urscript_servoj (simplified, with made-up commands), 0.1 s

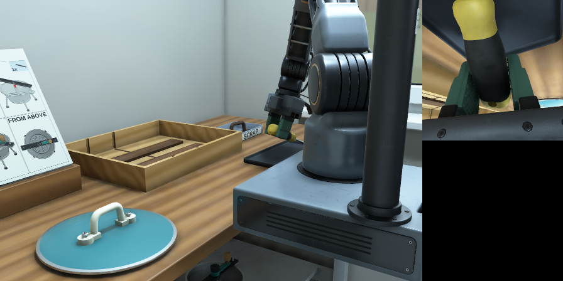R joints 53 31 114 23 49 38, 331 -268 83, 12 33 -94, -95 32 -1, 33. Torso joints 519. Base. Camera -207 797 368, 56 -79 -25, -81 -58 -1
servoj([0.9262, 0.5379, 1.9904, 0.4000, 0.8600, 0.6681])
rq_move(165)
set_torso([0.519])
set_base([0.000, 0.000, 0.0000])

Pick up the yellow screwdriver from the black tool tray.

servoj([1.0214, 0.5852, 1.8458, 0.5750, 1.1043, 0.6777])
rq_move(178)
set_base([0.000, 0.000, 0.0001])
